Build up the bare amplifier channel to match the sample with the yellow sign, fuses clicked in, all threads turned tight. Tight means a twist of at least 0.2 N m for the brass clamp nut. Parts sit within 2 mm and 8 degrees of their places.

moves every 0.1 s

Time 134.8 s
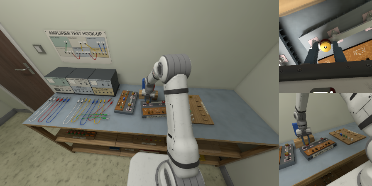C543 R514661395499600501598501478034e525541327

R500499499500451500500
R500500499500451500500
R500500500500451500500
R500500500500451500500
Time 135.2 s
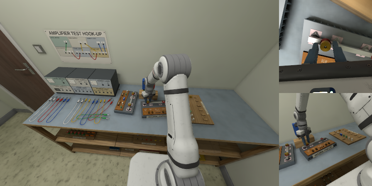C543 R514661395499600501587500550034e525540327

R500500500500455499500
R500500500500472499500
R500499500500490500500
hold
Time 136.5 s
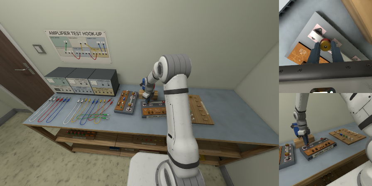C543 R514661395500600501567500575025e525540327

R500500500500539500500
R500500500500547500500
R500500500500548500500
R500500500500548500500
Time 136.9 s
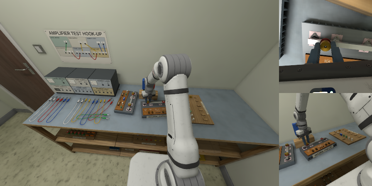C543 R514661395500600501598500519025e525540327

R500500500500549500500
R500500500500549500500
R500500500500548500500
R500500500500548500500
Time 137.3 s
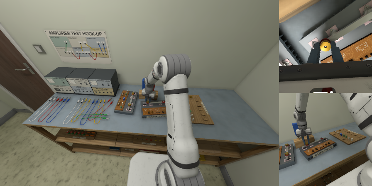C543 R514661395500600501586501449025e525540327

R500500500500545500500
R500500500500529500500
hold
hold
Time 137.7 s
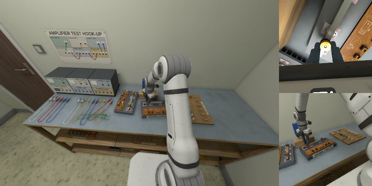C543 R514661395500600501556501417025e525540327

hold
R500500500500500500510
R500500500500500500508
hold
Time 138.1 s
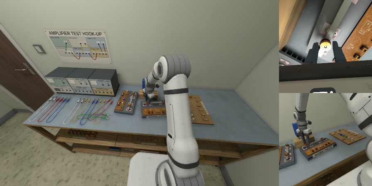C543 R514661395500600501556501417033e525541327

hold
R500500500500489500500
R500500500500469500500
R500499500500456500500
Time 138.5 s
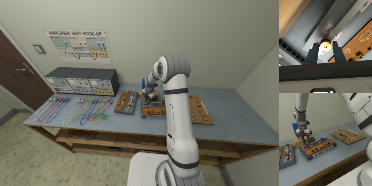C543 R514661395500600501572501431033e525541327

R500499500500452500500
R500500500500451500500
R500500500500451500500
R500500500500452500500
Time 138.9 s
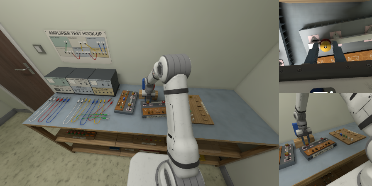C543 R514661395500600501600500506033e525541327

R500500499500452500500
R500500500500451500500
R500499500500451500500
R500499500500462500500
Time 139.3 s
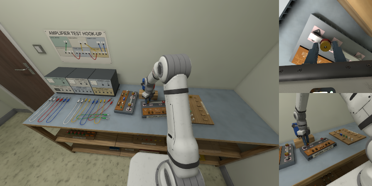C543 R514661395499600501571500570033e525541327

R500500500500482500500
hold
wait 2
R500499499500500500480
hold
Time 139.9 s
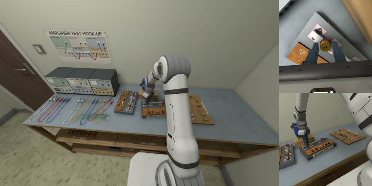C543 R514661395499600501565500576033e525541327

R500500500
hold
hold
hold
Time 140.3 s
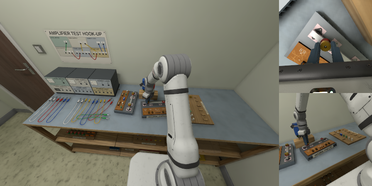C543 R514661395499600501565500576025e525541327

R500500500500511500500
R500500500500531500500
R500500500500544500500
R500500500500548500500
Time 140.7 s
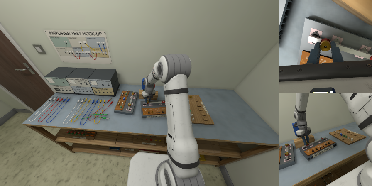C543 R514661395499600501593500537025e525540327

R500500500500549500500
R500500500500549500500
R500500500500549500500
R500500500500549500500
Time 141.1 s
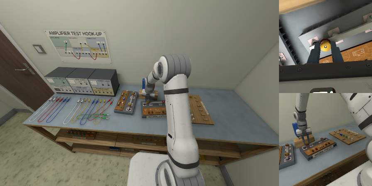C543 R514661395499600501594501465025e525540327

R500500500500548500500
R500500500500548500500
R500500500500538500500
R500500500500519500500
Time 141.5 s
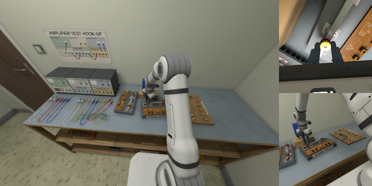C543 R514661395500600501557501418025e525540327

hold
hold
hold
R500500500500499500510
R500500500500499500508
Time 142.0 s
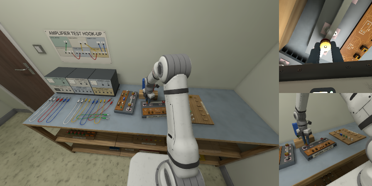C543 R514661395500600501556501417025e525540327

R500500500500500500500
hold
R500500500500494500500
R500500500500475500500
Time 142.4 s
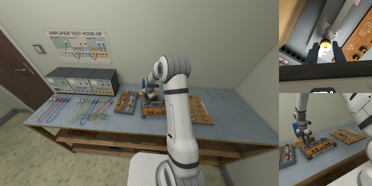C543 R514661395500600501563501422033e525540327

R500500500500459500500
R500500500500453500500
R500500500500452500500
R500499500500451500500
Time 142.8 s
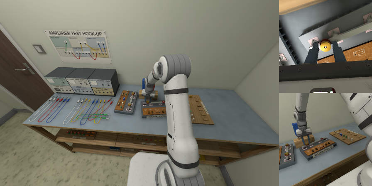C543 R514662395499600501598501482033e525541327

R500499500500451500500
R500500500500451500500
R500500500500451499500
R500500500500451499500
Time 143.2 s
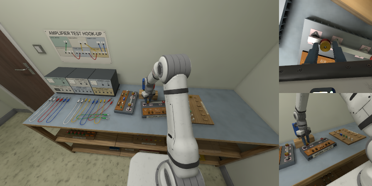C543 R514662395500600501589500545033e525541327

R500499499500458500500
R500500499500476500500
R500500500
hold
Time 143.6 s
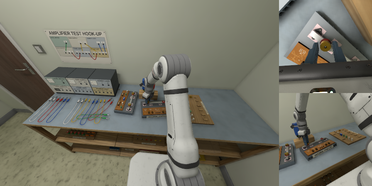C543 R514661395500600501565499576033e525541327

hold
R500500500500500500480
hold
hold
hold
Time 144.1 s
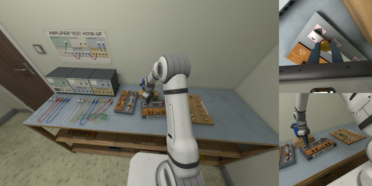C543 R514662395500600501565500576024e525541327

hold
hold
R501499500500506500500
R501499500500524500500
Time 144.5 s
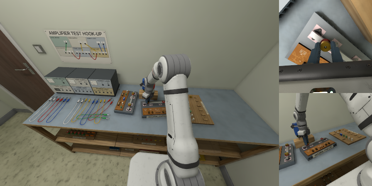C543 R514662395500600501571500571024e525541327

R501499500500541500500
R501499500500548500500
R500499500500549500500
R500499500501549500500
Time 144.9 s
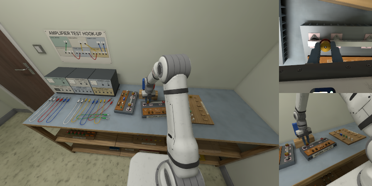C543 R514662395500600501600500507024e525541327

R500499500501548500500
R500499500500548500500
R500499500500549500500
R500499500500549500500
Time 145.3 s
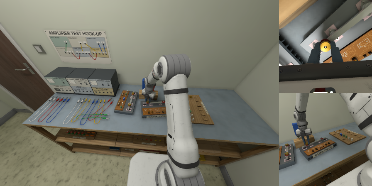C543 R514662395500600501584500446024e525541327

R500499500500542500500
R500499500500524500500
hold
hold
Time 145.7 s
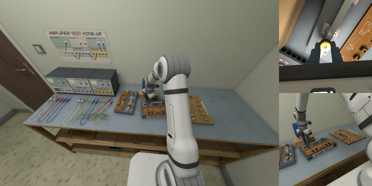C543 R514662395500600501557501418024e525541327

R500499500500500500510
hold
hold
hold
hold
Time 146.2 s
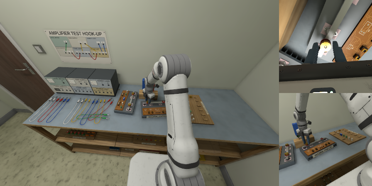C543 R514661395500600501557501418034e525541327

R500500500500485500500
R500500500500466500500
R500500499500455500500
R500500499500452500500
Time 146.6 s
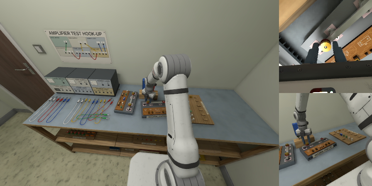C543 R514662395500600501586501448034e525541327

R500500500500451500500
R500500500500452500500
R500500500500452500500
R500499500500452500500
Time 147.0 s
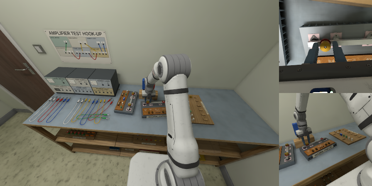C543 R514662395500600501598500519034e525541327

R500499500500452500500
R500500500500452500500
R500500500500466500500
R500500500500486500500
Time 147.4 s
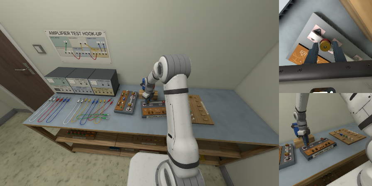C543 R514662395499600501567500574034e525541327

hold
hold
R500500499500500500480
hold
hold
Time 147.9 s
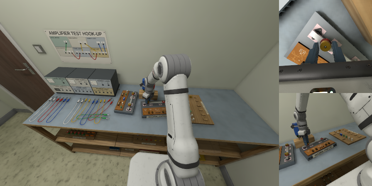C543 R514662395499600501565500576027e525541327

hold
hold
hold
R500499500500506500500
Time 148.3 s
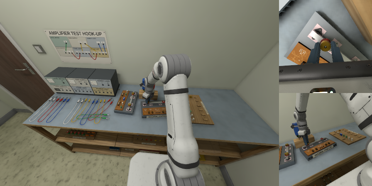C543 R514662395499600501566500575025e525541327

R500499500500524500500
R500499500500541500500
R500499500500548500500
R500499500500548500500
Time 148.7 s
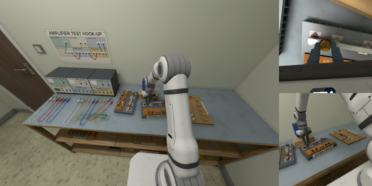C543 R514662395499600501594500533025e525541327

R500499500500548500500
R500499500500549500500
R500499500500549500500
R500499500500548500500
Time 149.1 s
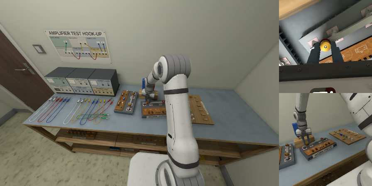C543 R514662395500600501592501462025e525541327

R500499500500548500500
R500499500500543500500
R500499500500525500500
hold
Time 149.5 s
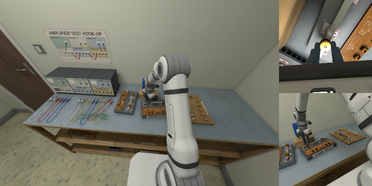C543 R514662395500600501556501417025e525541327

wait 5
R500498500
hold
hold
hold
R500498500500500500510
R500498500500500500508
hold
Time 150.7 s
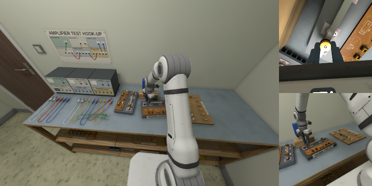C543 R514662395500600501556501417025e525541327

hold
hold
hold
R500500500500492500500
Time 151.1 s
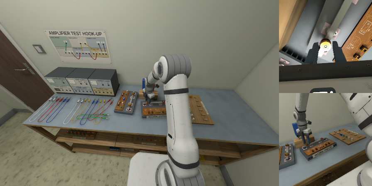C543 R514661395500600501556501417033e525540327

R500500500500474500500
R500500500500458500500
R500500500500452500500
R500500500500452500500
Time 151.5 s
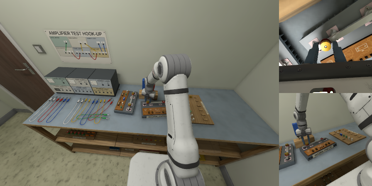C543 R514661395499600501594501466033e525540327

R500500500500452500500
R500500499500451500500
R500500499500451500500
R500499500500452500500
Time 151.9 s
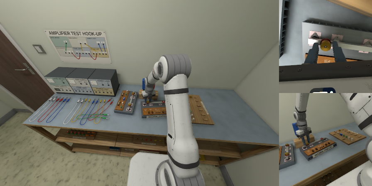C543 R514661395499600501592500538033e525540327

R501499500500452499500
R501500500500459499500
R500500500500478500500
hold
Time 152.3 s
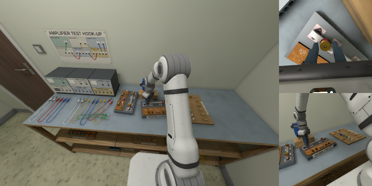C543 R514661395500600501565500576033e525541327

hold
R500500500500500500480
hold
hold
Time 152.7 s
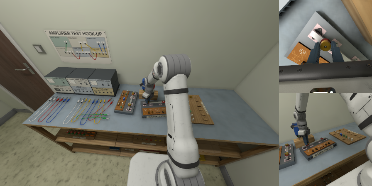C543 R514661395500600500565500576026e525541327

hold
R500500500501501500500
R500500500501516500500
R500500500500536500500
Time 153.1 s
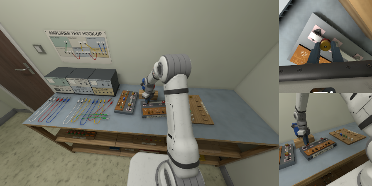C543 R514661395500600501577500564025e525540327

R500500500500546500500
R500500500500548500500
R500500500500549500500
R500500500500549500500
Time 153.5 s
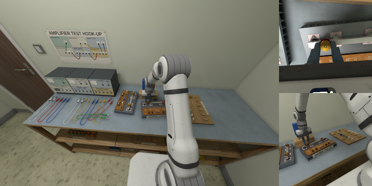C543 R514661395500600501600500496025e525540327

R500500500500548500500
R500500500500548500500
R500500500500548501500
R500500500500547501500
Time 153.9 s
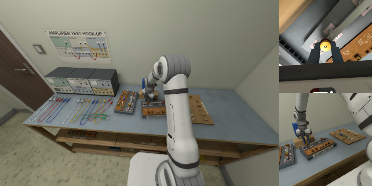C543 R514661395500600501572501430025e525541327

R500500500500532500500
R500500500500513500500
hold
hold
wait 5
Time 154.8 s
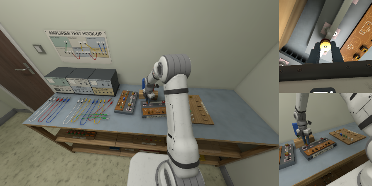C543 R514661395500600501556501417025e525541327

R500501500500500500510
R500501500500500500508
hold
hold
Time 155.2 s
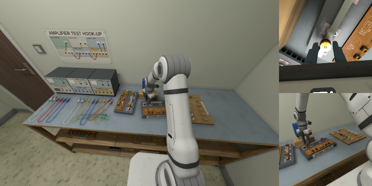C543 R514662395500600501556501417033e525541327

R500499500500489500500
R500499500500470500500
R500500500500456500500
R500500500500452500500
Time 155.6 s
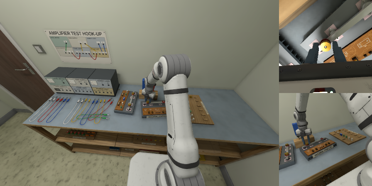C543 R514662395500600501584501445033e525541327

R500500500500452500500
R500499500500452500500
R500499500500452500500
R500500500500452500500
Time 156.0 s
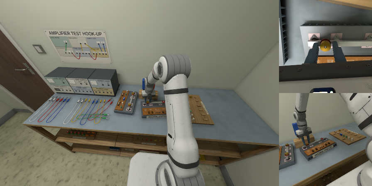C543 R514662395500600501599500515033e525541327

R500500500500452500500
R500500499501451500500
R500500499501462500500
R500500500500482500500
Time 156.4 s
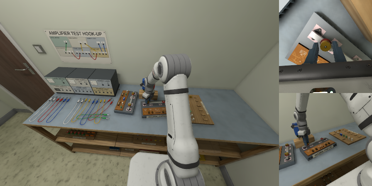C543 R514662395499600501566499575033e525540327

hold
hold
R500499499
hold
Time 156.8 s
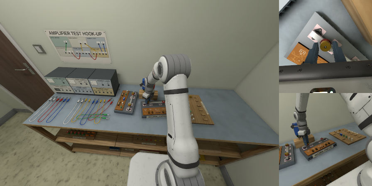C543 R514662395499600501565500576033e525541327

hold
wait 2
R500499499500500500480
hold
hold
